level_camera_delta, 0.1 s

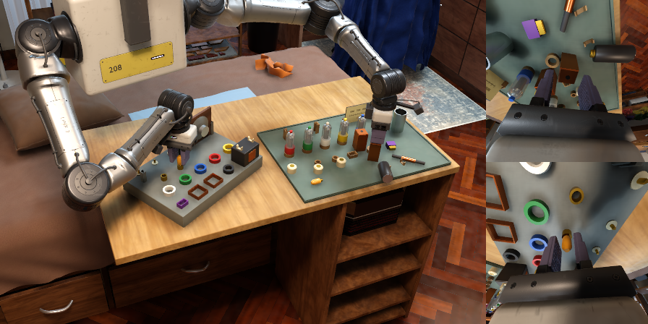R -166 962 1228, 0 100 0, -95 0 31, 24. L 417 950 1333, 1 100 0, -24 0 -97, 44. Base. Camera 1829, 1 62 78, 100 -1 0

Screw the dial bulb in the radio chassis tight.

R500500500500458500500 L500500500
